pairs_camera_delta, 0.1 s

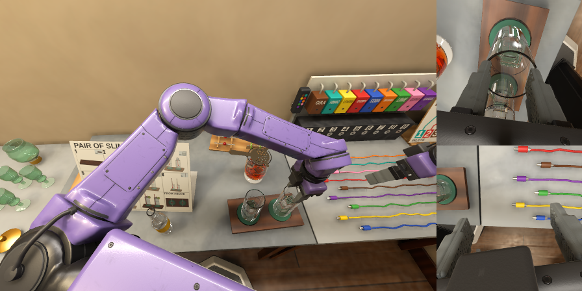R 472 81 473, -7 41 91, 97 -20 16, 94. L 253 152 557, 0 62 78, 11 78 -62, 42. Base. Head 20 51. Camera 1537, 0 -63 -78

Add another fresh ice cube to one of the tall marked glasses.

R: position x=+0 y=+0 z=+0 | L: position x=+0 y=+0 z=+0 rotation rx=+0.0 ry=+0.0 rz=-0.1 | base forward=+0 left=+0 turn_left=+0.0 | head pan=-0.1 tilt=+0.0
